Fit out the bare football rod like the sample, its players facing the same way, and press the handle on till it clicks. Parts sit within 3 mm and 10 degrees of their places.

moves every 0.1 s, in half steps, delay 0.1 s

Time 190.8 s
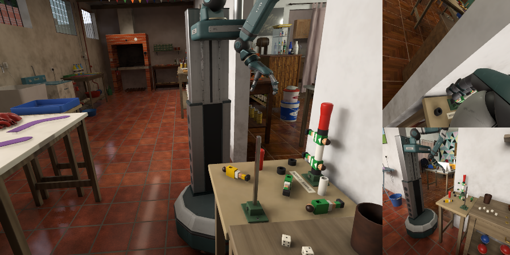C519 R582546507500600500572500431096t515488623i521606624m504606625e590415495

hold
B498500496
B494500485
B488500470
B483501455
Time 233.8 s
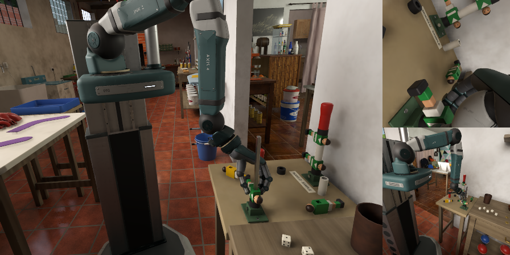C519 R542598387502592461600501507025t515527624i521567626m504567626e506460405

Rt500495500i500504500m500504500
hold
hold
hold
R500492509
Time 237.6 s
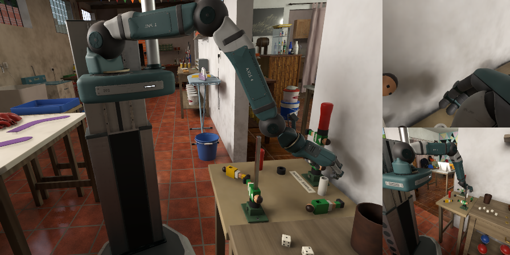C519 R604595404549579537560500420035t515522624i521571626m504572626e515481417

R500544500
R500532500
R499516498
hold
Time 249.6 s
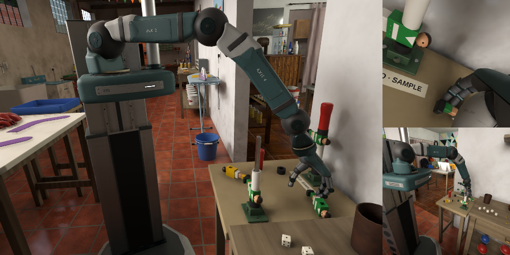C519 R586607399475596510592527471071t515504624i521590626m504590626e515483415

R488496499496492502500
R496482500498494501500
R504466500497496499500
R507458492495490494500
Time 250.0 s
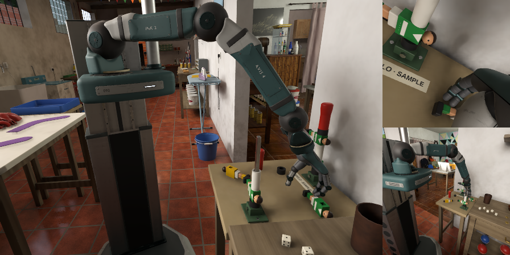C519 R586603399474596507593526475071t515504624i521590626m504590626e514479415

R507460483488482490500
R509474478485476488500
R510490475482474487500
R507498474479476486500
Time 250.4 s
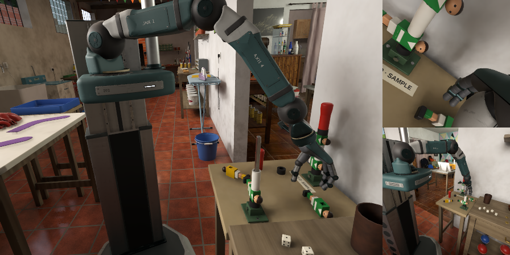C519 R588598394483598492598516489071t515504624i521590626m504590626e513474414

R507496474478476484500
R507496474478476487500
R508496476478476487500
R509498478478478487500
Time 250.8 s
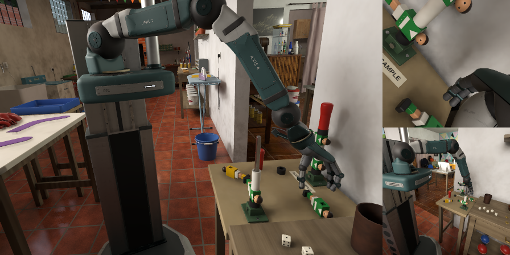C519 R590597388497596474600505505071t515504624i521590626m504590626e513473412

R507498478479482490500
R503500485486488494500
R502500490491492496500
hold
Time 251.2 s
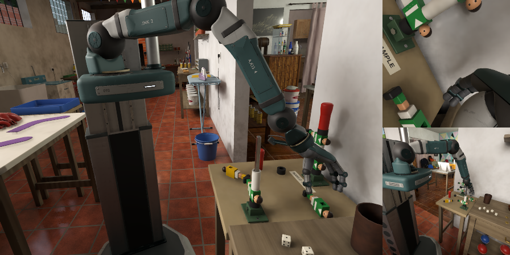C519 R592596384506593462599500515071t515504624i521590626m504590626e513474411

hold
hold
Rt500512500i500490500m500488500
R500500500499500498500
Rt500512500i500490500m500488500
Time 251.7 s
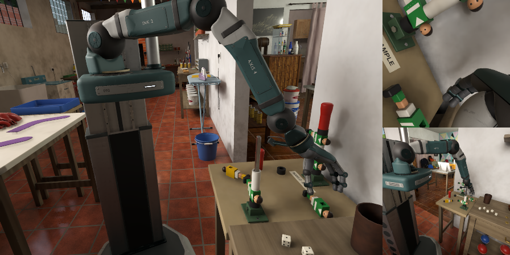C519 R592596384507592462599500516056t515511625i521582626m504581626e513474411

R500500500500500500500t500510500i500489500m500493500
Rt500508500i500495500m500494500
Rt500502500i500494500m500494500
Rt500503500i500496500
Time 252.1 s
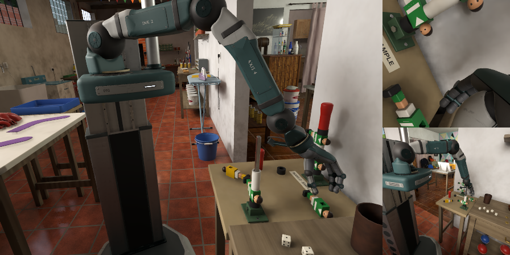C519 R592596384507592462599500516038t515521625i521574626m504573626e513474411

Rt500503499i500494499m500498499
Rt500502500i500498500
Rt500501500
R498504501497498499500
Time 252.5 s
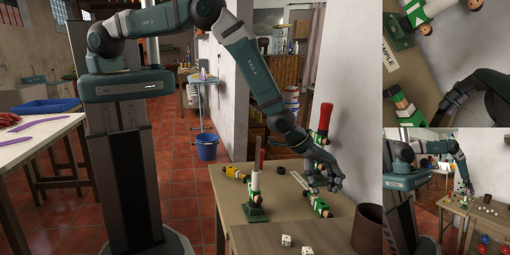C519 R592596384507592462599500516033t515523624i521570626m504571625e513474411

R496512502495494498500
R494522505490490498500
R495532507487486497500
R496538504488488499500
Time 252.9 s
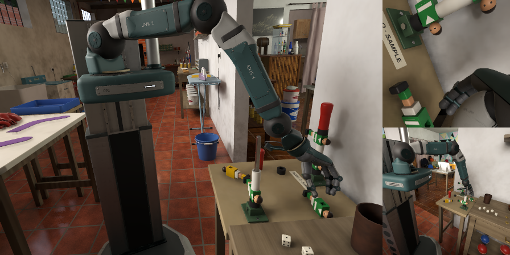C519 R591601385511589456597499523033t515522624i521571626m504571625e513478412

R496544502495494498500
R498540501
R499530503
R499518503
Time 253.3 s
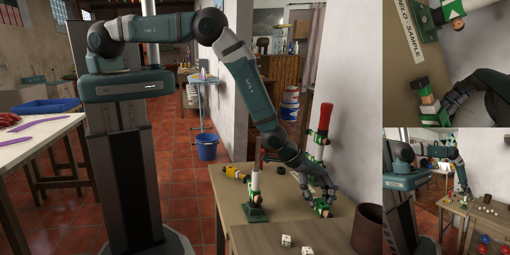C519 R591609385512588454597499525033t515522624i521571626m504571625e514485412

hold
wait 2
Rt500505500i500493500m500496501
hold
Rt500505500i500493499m500496500
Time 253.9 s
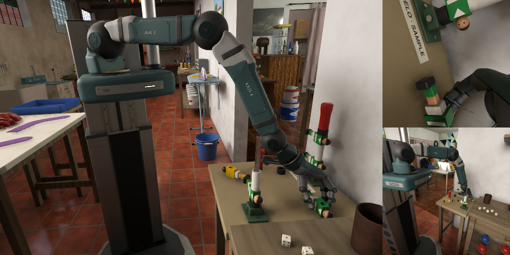C519 R591610385512588454597499525029t515524624i521568626m504569625e514486412

Rt500505500i500493500m500494500
Rt500504500i500493500m500494500
Rt500499500i500499500
Rm500494500
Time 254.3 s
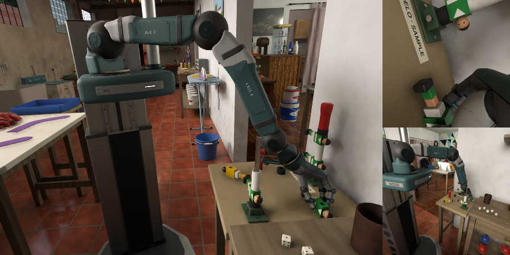C519 R591610385513588454597499525020t515527625i521562627m504563626e514486412

Rm500494500
Rm500494499
Rt501507499i500496499m500499499
Rt501514497i500492498m500499498
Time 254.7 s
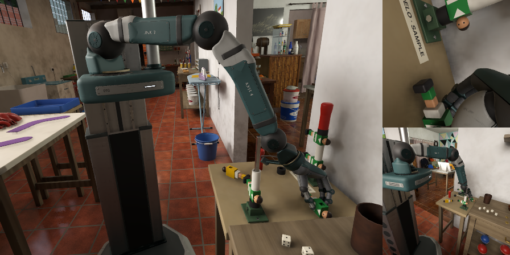C519 R591610385512588454597499525020t515525625i521562626m504558626e514486412

Rt501520494i500488496m500497497
R500488500t501519494m500494497
R500466500i499488496
R493440499t502517495
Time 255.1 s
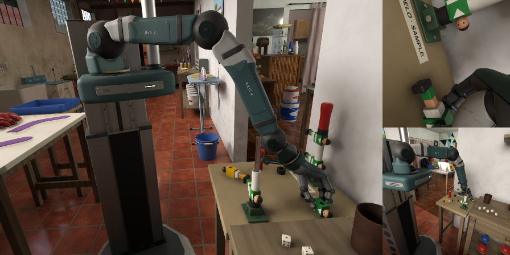C519 R591608385512588454597499525017t514529624i521561625m504560625e514483412

R479418499
R465408502500500500500
R452406502500502500500
R446408500
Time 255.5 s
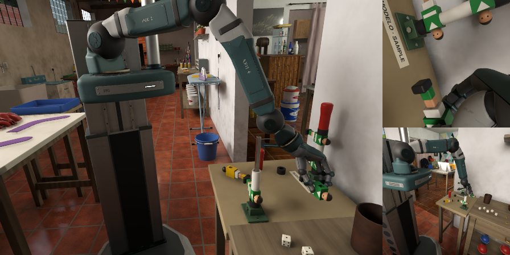C519 R585590386513588454597499525017t515528624i521561625m504560625e510462412

R445408501501502502500
R444408499501504502500
R444408499
R442408500501504502500
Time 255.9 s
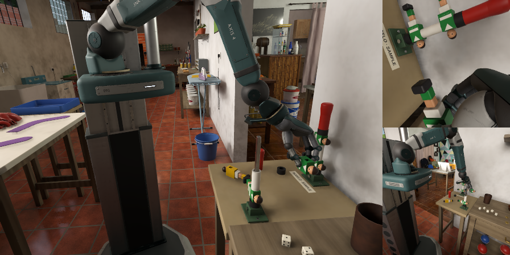C519 R573570386512588454597499523017t514528624i521561625m504560625e500441414

R442408500
R439410499501504502500
R433416500501504502500
R427432501500504500500
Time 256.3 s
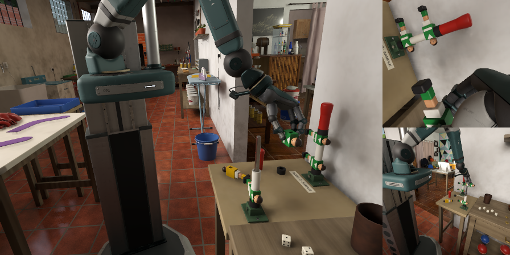C519 R560550387510588454598499520017t514528624i521561625m504560625e485423418

R422454501500506500500
R430476499501506502500
R450496498
R471504497
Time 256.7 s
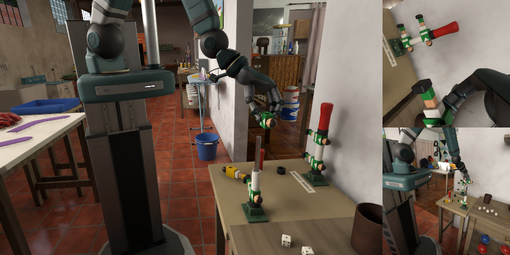C519 R545541388509588453599499517017t514528624i521561625m504560625e474415420

R489504496
R496500497500500500500
hold
R500500500
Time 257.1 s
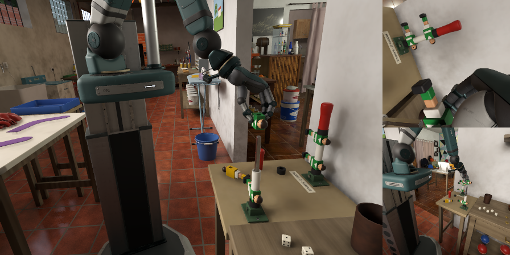C519 R542542388508588453599500516017t514528624i521561625m504560625e474415420

R501506502502502499500
R503518501506506499500
R504526500506506499500
R503524501
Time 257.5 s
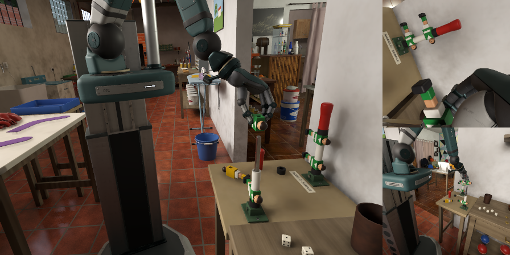C519 R543545388507589455599499514017t514528624i521561625m504560625e477417418

R501520502
R500516500
R500512500
R500506500
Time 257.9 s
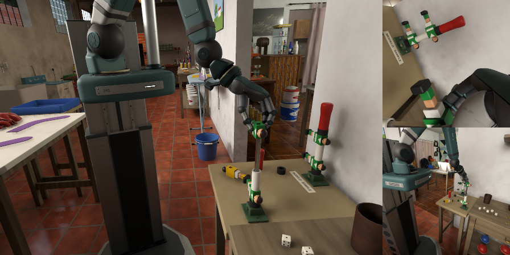C519 R543549388507589456599498513017t514528624i521561625m504560625e480420417

hold
hold
R500522500
R500546500
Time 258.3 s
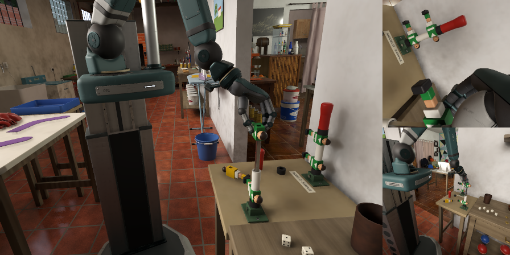C519 R543550388508589456599498513017t514528624i521561625m504560625e482421417

R500566500
R500576500
R500574500
R498564501
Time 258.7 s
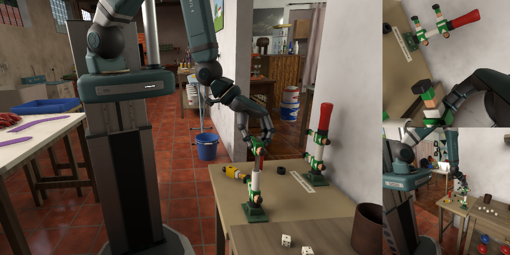C519 R543565388507589456599499513017t514528624i521561625m504560625e493433412

R498544501
R498526501
R498512501
hold
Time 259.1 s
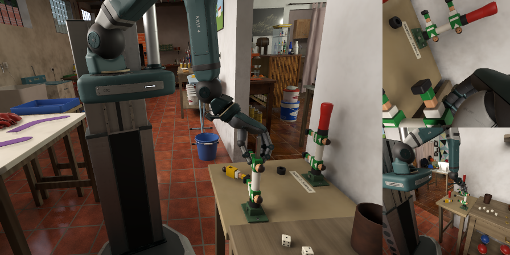C519 R543574388507589456599498513017t514528624i521561625m504560625e497439410

hold
Rt501509498i500494498m500497499
Rt501500500i500499500m500499500
Rt500498500i500502500m500502500
Rt500496500i500504500m500504500
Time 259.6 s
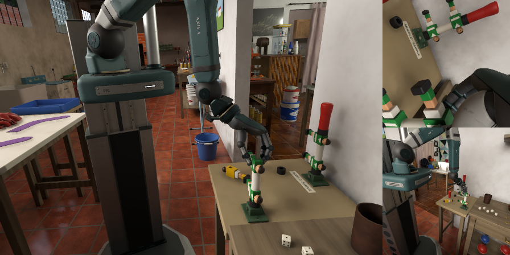C519 R543574388507589456599498513019t514527624i521561626m504560625e497439410

Rt501490500i500512500m500513500
Rt501489500i500514500m500516500
Rt501494500i500510500m500511500
hold
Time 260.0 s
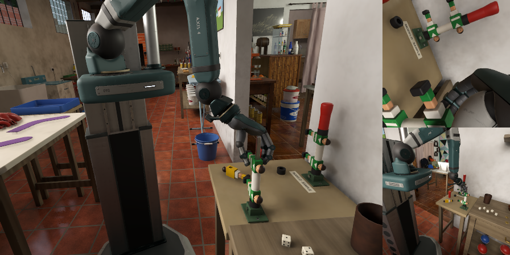C519 R543574388507589456599498513041t515518624i521573626m504574625e497439410

hold
Rt500501500
R501492506
R500478522500496500500
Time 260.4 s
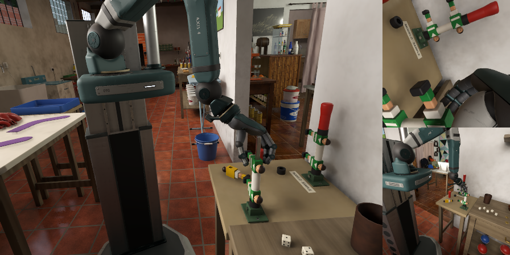C519 R543573389507589456599498513043t515518624i521575626m504576625e497438411

R503464541502492499500
R509456558502490499500
R528464569507490501500
R548486572513492503500
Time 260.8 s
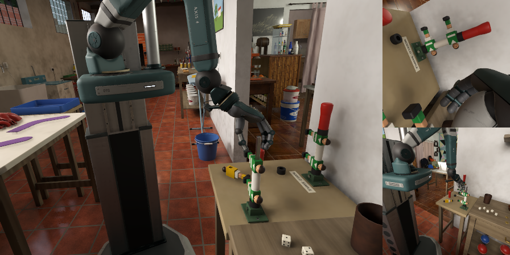C519 R546565400511590459598498520042t515518624i521575626m504576625e493431419

R560512570514496502500
R563534567514498502500
R561548563515498503500
R558556562515500503500
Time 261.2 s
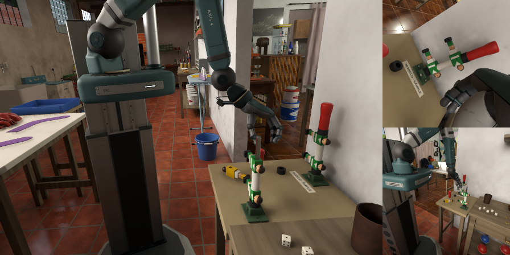C519 R559572415509595469597498522042t515518624i521575626m504576625e500437426

R557558559513500503500
R556560557513500503500
R554562558513502503500
R554562558513502503500
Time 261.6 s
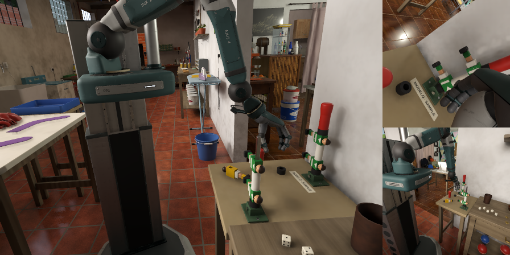C519 R572585427506597478598499521042t515518624i521575626m504576625e509451431

R552558554511502504500
R545552549511504504500
R536540540
R525526528504502500500
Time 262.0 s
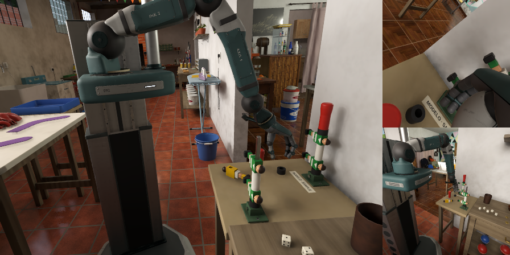C519 R582597438503599485598500519042t515518624i521575626m504576625e515464437

R513514516
R505504506502500499500
hold
R500500500500500500500
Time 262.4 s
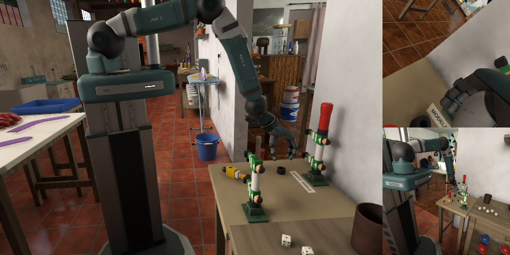C519 R584599440502599486598500518042t515518624i521575626m504576625e515467438

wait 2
R500514500
R499532498
R499544498
R497548499
